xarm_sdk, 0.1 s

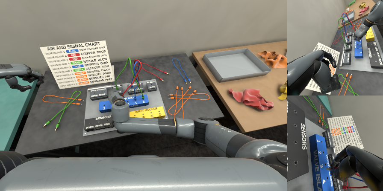R 465 141 111, 42 -23 -88, 66 74 12, 4, tips 17 35 123, 24 53 124, 6 59 125, -13 52 121. L 436 493 306, -1 1 -100, -76 65 1, 10, tips 17 -28 108, 26 -65 110, 6 -44 74, -13 -40 67. Base. Head 0 57. Camera 122 2 715, 54 0 -84, 0 -100 0
right.set_servo_cartesian([464.7, 141.3, 111.0, 172.2, 27.9, 134.7])
right.set_gripper_position(38)
right.move_thumb(17.0, 35.4, 122.8)
right.move_index(24.1, 53.3, 123.7)
right.move_middle(5.6, 59.0, 125.0)
right.move_ring(-13.0, 51.6, 121.1)
left.set_servo_cartesian([435.5, 493.4, 306.0, 179.5, -0.1, -130.6])
left.set_gripper_position(87)
left.move_thumb(17.1, -28.1, 108.0)
left.move_index(25.5, -64.6, 109.5)
left.move_middle(5.6, -44.3, 74.4)
left.move_ring(-13.1, -40.3, 67.1)
base.move(0.0, 0.0, 0.0)
head.move(0.0, 57.3)

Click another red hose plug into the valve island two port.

right.set_servo_cartesian([457.1, 163.8, 117.8, 172.8, 34.6, 138.5])
right.set_gripper_position(0)
right.move_thumb(21.0, 58.4, 112.8)
right.move_index(23.1, 43.3, 119.7)
right.move_middle(5.6, 46.2, 118.2)
right.move_ring(-12.6, 51.2, 121.0)
left.set_servo_cartesian([452.9, 496.4, 307.7, 179.6, 0.5, -130.5])
left.set_gripper_position(90)
left.move_thumb(17.2, -28.2, 108.0)
left.move_index(25.5, -64.8, 109.3)
left.move_middle(5.6, -44.4, 74.2)
left.move_ring(-13.3, -40.7, 66.5)
base.move(-0.1, 0.0, 0.0)
